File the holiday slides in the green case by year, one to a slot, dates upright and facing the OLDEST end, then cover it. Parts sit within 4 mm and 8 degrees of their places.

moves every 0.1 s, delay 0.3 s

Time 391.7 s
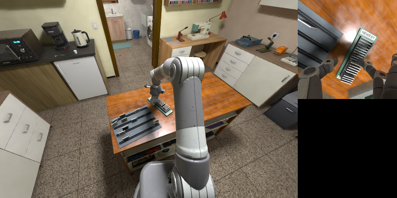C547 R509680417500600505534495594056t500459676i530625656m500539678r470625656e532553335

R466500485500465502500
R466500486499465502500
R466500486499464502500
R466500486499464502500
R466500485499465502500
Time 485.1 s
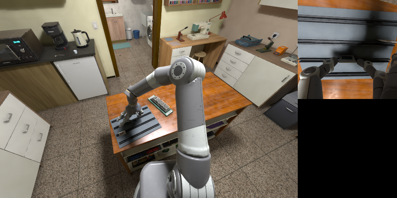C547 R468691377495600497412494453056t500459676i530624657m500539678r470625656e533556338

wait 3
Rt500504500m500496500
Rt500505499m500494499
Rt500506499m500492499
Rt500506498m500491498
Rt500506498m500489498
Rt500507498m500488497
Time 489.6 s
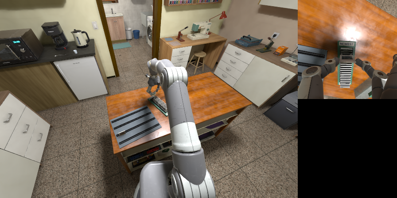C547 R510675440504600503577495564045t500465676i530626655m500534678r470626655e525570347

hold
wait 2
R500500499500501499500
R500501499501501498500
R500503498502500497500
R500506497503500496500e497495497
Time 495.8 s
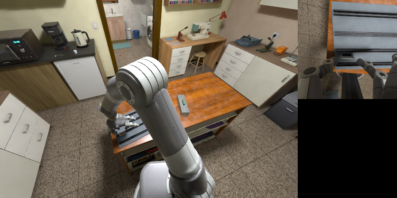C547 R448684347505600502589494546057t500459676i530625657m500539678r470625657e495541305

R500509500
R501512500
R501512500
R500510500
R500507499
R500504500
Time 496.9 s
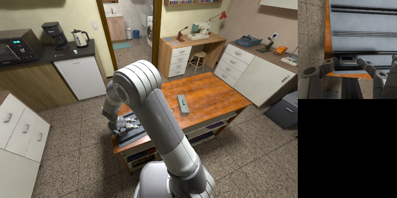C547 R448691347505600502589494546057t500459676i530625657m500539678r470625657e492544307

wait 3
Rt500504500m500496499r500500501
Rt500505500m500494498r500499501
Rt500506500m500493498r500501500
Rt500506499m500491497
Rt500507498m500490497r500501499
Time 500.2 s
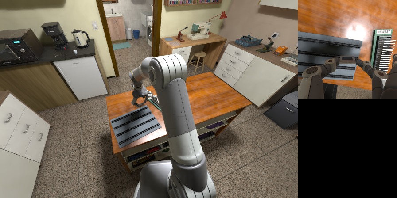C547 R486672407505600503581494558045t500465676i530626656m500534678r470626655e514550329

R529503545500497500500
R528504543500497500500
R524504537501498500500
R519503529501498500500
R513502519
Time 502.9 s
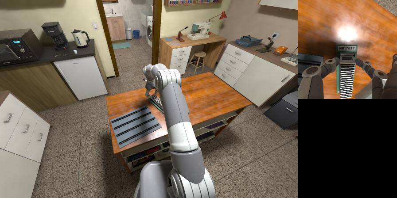C547 R507686441512599508576486563045t500465676i530626656m500534678r470626655e519574349

R503508502496500505500
R501505501
R500502500500500501500
hold
hold
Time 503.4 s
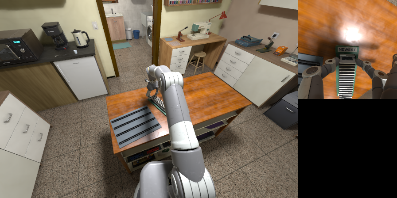C547 R508690442504600502577496564045t500465676i530626656m500534678r470626655e524581352

hold
Rt500500499m500499500
R500499500t500499500m500499500
R500497500t500499500m500501500
R500494500t500498500m500503500
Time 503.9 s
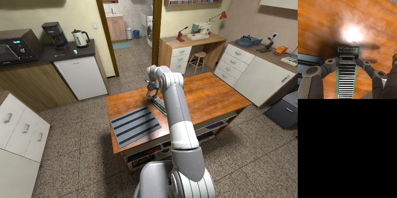C547 R508690442503600502577496564046t500465676i530626656m500534678r470626655e524581352

R500488500t500497500m500504500
R500484500t500496500m500504500
R500487500t500496500m500502500r500500501
R500492499i500499501r500499501
hold
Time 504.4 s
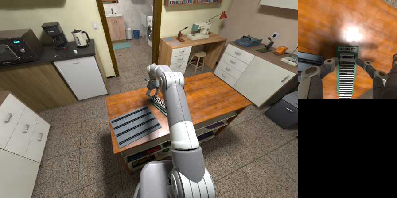C547 R508685442503600502577496564053t500461676i530626656m500538678r470626655e524578351

R500499500r500499501
hold
hold
hold
hold
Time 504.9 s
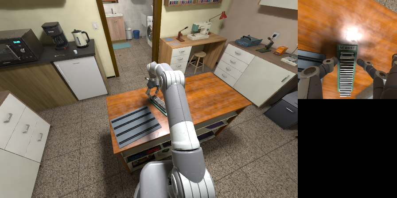C547 R508683442503600502577496564056t500459676i530625657m500539678r470625656e524577351

Rt500501500m500499500
R500499500t500509500m500491500
R501497500t500512500m500488500
R503494499t500512500m500488500
R506492498500502500500t500503499i500499501m500496499r500499501
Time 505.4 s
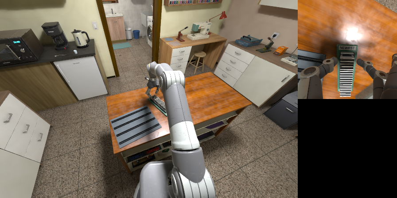C547 R508683442503600502577496564053t500461676i530625657m500537678r470625656e524577351

R515491496500504500500t500512497i500495504m500483495r500495504
R525492493499507500500t500502500i500500501m500497500r500500501
R536495489499510501500t500512497i500497503m500484495r500496503
R544498487500512501500t500500501i500503498m500505502r500503498
R548499486500513501500t500505499i500499501m500494499r500500501
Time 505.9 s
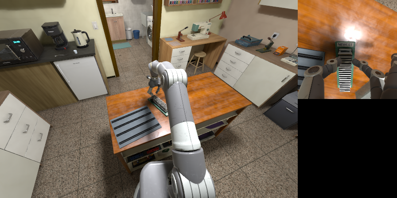C547 R515679440503600501581496559021t500475675i530622659m500519675r470622659e527573349

R549500485500514500500t500496502i500502498m500508504r500502498
R549500485499514500500r500501499
R549500486499514501500
R550500486500514501500m500503500
R550501485500514500500
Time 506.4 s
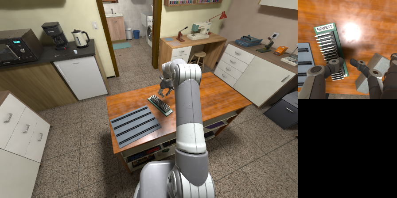C547 R541679433502600501593498536021t500476675i530624658m500521678r470624658e538564344

R549501486500513500500
R546501487500512500500e522497494
R539502488500511500500
R530502490500509500500
R519501494500505500500
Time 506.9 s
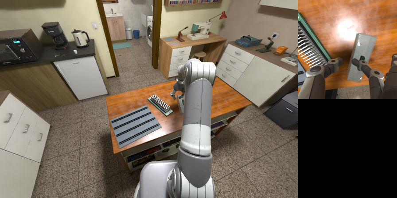C547 R568679425501600500599499511026t500474676i530625657m500523678r470625657e550561341

R510501497499503500500
R504501499
R501502501
hold
hold
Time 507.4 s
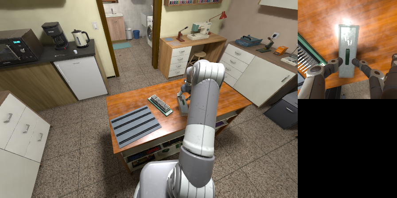C547 R578680422501600499600499501026t500474676i530625657m500523678r470625657e554561340

hold
R499502500
R499505500
R499509500501499500500
R500511500
R500511500
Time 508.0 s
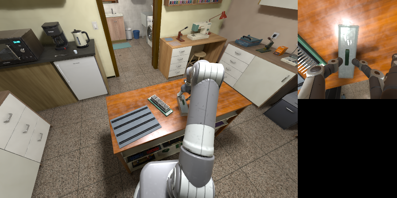C547 R578681422501600499600499501026t500474676i530625657m500523678r470625657e554562341

R500509500
R500506500
R500504500
hold
hold
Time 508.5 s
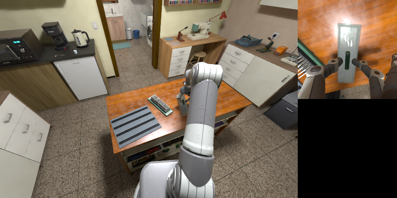C547 R578686422501600500600499502026t500474676i530625657m500523678r470625657e555564342

Rt500499500i500501499m500492501r500501499
Rt500514500
Rm500491500
Rm500490499
Rt500506500m500489498
Rm500488498
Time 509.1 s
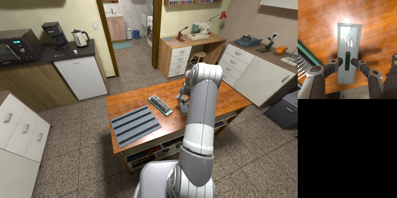C547 R578687422501600500600499502015t500479676i530626656m500518679r470626656e555564342

Rm500486495
Rm500485494
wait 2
R500498500
R500492500
R500479500
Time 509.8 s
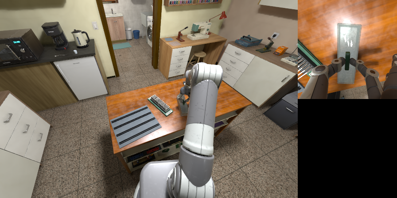C547 R578687423501600500600499502009t500483678i530626656m500515680r470626656e555564342

R499468500
R495462500500499500500
R489463500499496500500
R478472501499492500500
R467483501500488500500
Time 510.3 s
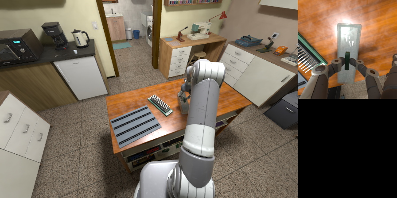C547 R577674422501600501600499502009t500482678i530626656m500515680r470626656e553558338

R457492501500485500500
R451497501500482500500
R449501501499481500500
R449501502499481500500
R449503502500482500500e487500501
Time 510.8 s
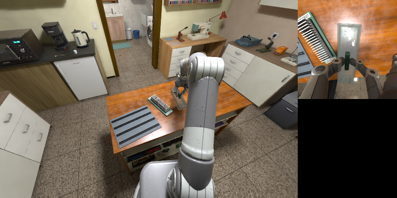C547 R558665423501600501596499527009t500482678i530626656m500515680r470626656e545552334

R451504501500483501500
R458504501500485501500
R466504501500487500500
R478503500500492500500
R488502500500496501500
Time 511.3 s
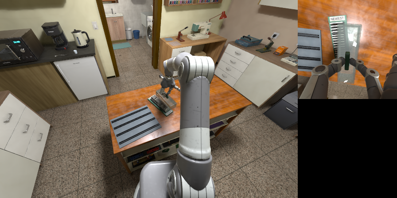C547 R531667423501600500582499558009t500482678i530626656m500515680r470626656e537553335

R496501500
R500501500
R500501500
R500501500
hold
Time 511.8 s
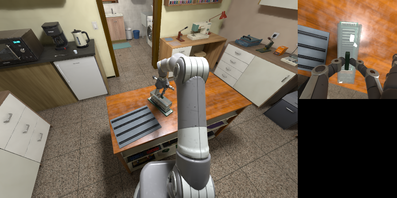C547 R524669424500600500577500564009t500482678i530626656m500514680r470626656e535554336

hold
hold
R499501500499500500500
R498504500
R497507500500499498500
R496509499501499496500
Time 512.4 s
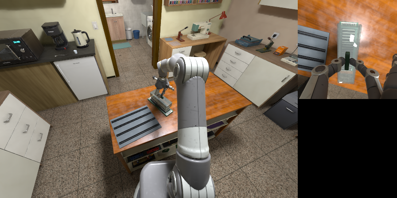C547 R524669424500600500577500564009t500482678i530626656m500514680r470626656e535554337

R496510499501500496500
R498511499501500497500
R499510499
R500508500
R500505500
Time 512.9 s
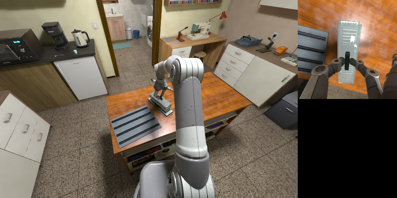C547 R522675423505600501576496565009t500482678i530626656m500514680r470626656e532556338

R501503500
R503502500
R504502500
R503503500500500501500
R502504500500500502500
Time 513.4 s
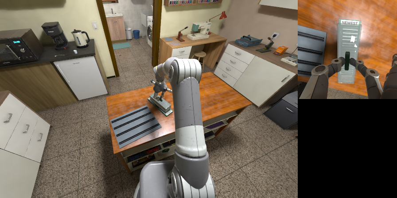C547 R523678423506600501576495565009t500482678i530626656m500514680r470626656e531557339

R502505501499500504500
R502507502498500505500
R503507502498500504500
R502506500499500503500
hold
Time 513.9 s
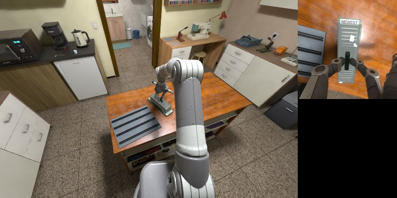C547 R524681424500600499576500565009t500482678i530626656m500514680r470626656e535560341

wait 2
Rt500504499m500498499
R500500500t500501500m500499500
Rt500499500m500501500
R500498500t500498500m500501500
R500495500t500496500m500503500
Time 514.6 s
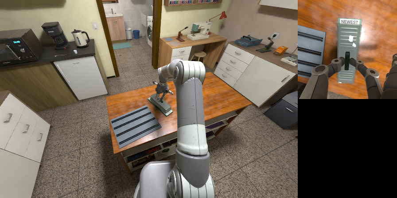C547 R524682424498600498576503565011t500482678i530626656m500516680r470626656e537561342

R500489500t500495499m500503499
R500476500t500491499m500509499r500499501
R500466501t500486498i500499501m500515498
R500462500t500489499m500512499
R500464500t500493499
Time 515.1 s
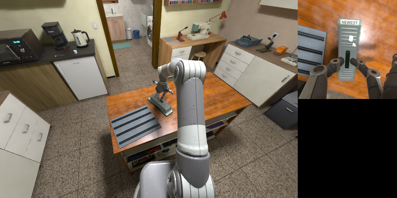C547 R524676424498600498576503565020t500476678i530626656m500520679r470626656e536558340

R500474500
R500485500499500500500
R500494500
hold
hold
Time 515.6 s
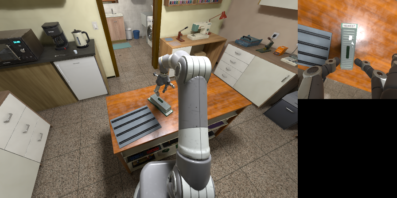C547 R524660424498600498576503565042t500466676i530625657m500532678r470625657e536552335

hold
R500500500
hold
hold
hold
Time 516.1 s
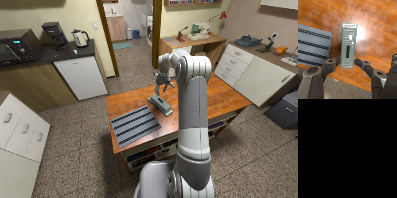C547 R524660424498600498576503565043t500466676i530625657m500532678r470625657e536552335

hold
hold
hold
hold
hold
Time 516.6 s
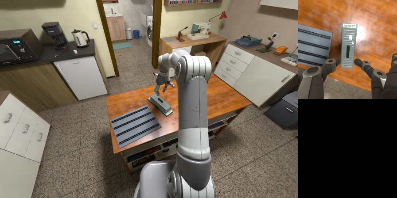C547 R524660424498600498576503565043t500466676i530625657m500532678r470625657e536552335

done
